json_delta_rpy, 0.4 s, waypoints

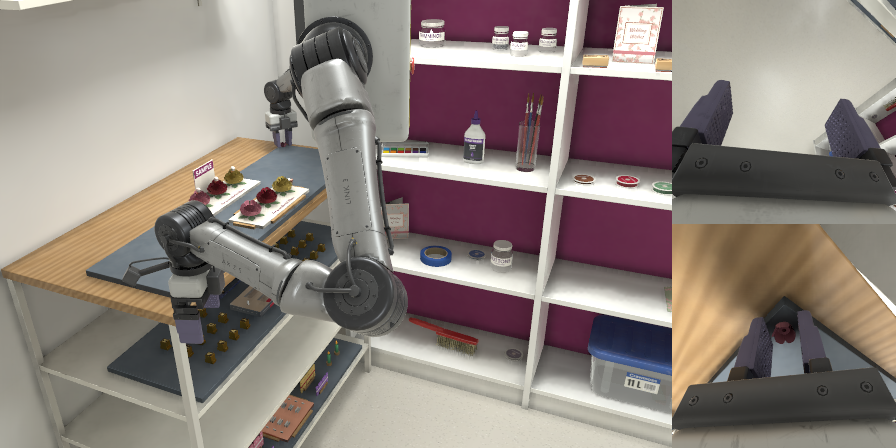R 322 -769 34, 0 0 -100, -87 -49 0, 29. L 266 363 112, 0 0 -100, 0 -100 0, 94. Base. Camera -79 1251 742, 10 -89 -45, -99 -10 -4

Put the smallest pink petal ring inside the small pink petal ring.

{"right": {"position": {"x": 0.1, "y": 0.2, "z": 0.1}, "grip": 0.24}, "left": {"position": {"x": 0.0, "y": 0.1, "z": 0.0}}, "base": {"forward": -0.2, "left": 0.0, "turn_left": 0.0}}
